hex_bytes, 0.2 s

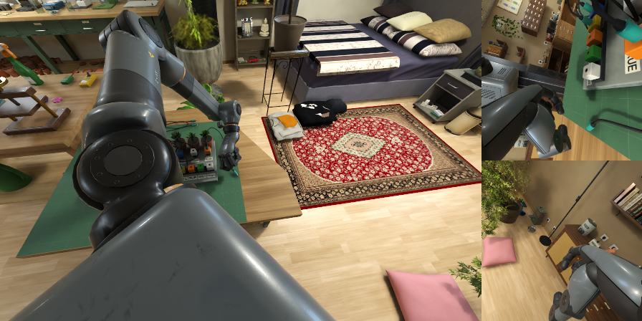R 480 324 -55, -1 100 -1, 58 0 -82, 28, tips 17 16 108, 27 77 109, 6 44 75, -13 40 67. L -24 549 361, 41 83 -38, 49 15 86, 10, tips 18 -28 108, 26 -65 109, 6 -44 75, -13 -40 67. Base. Head 43 54. Camera 622, 0 81 58, 100 0 0

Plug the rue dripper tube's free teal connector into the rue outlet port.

800800800800800800B5A8008008008008008008008008008008008008458398567F19728DAE71800800800800800800800800800800800800800800800800800
